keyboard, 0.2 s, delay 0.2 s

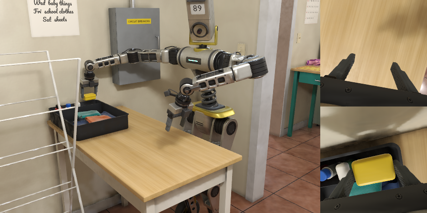R -481 490 1970, -13 98 18, 80 0 60, 82. L 63 475 1307, -22 94 26, 76 0 64, 80. Base. Camera 631, 0 28 96, 100 1 0

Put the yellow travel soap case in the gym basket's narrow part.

R> a1 f11 w2 x3
